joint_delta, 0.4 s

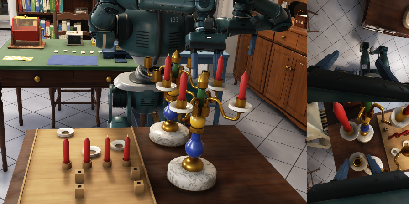R joints 117 -2 -104 64 -81 80 65, 561 60 250, 40 -2 -92, 0 -100 2, 52. L joints 136 77 -99 135 -56 108 -117, 259 282 253, 0 0 -100, 0 -100 0, 110. Torso joints 320. Base. Camera 1520 -290 543, -91 19 -36, 18 98 7

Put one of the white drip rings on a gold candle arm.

R499497499496501503497511 B500500500
